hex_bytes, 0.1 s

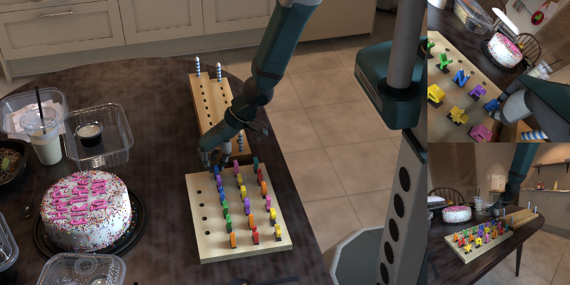R -49 971 1085, 0 100 0, -99 0 -15, 1, tips 15 36 124, 16 59 126, 6 44 75. Base. Camera 1016, -4 63 77, 100 6 0

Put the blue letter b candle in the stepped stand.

7FF8017E9800800800FFF8017E27FB7F58157FF800800800800800800
